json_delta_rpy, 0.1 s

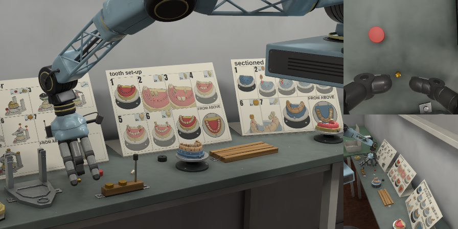R 645 455 30, -16 -9 -98, -88 46 11, 24, tips 0 -25 158, 30 125 157, 0 22 160, -30 125 157. Camera -631 1381 600, 68 -69 -25, -71 -70 1

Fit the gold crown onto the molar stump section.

{"arm": {"position": {"x": -0.4, "y": -0.4, "z": -6.3}}}
